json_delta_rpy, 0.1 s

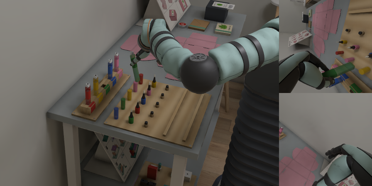R 419 -156 423, 0 0 -100, 100 0 0, 81, tips 13 -10 103, 18 89 104, 3 90 105. L 522 243 148, 55 17 -82, -12 98 12, 6, tips 12 -26 105, 13 -54 105, 5 -36 58. Base. Camera -19 1213 765, 39 -73 -56, -87 -50 5

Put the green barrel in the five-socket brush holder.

{"right": {"position": {"x": -0.1, "y": 0.3, "z": 0.1}}, "left": {"position": {"x": 20.4, "y": 7.2, "z": -4.4}, "rotation": {"roll": 0.6, "pitch": -1.9, "yaw": -0.5}, "grip": 0.00}}
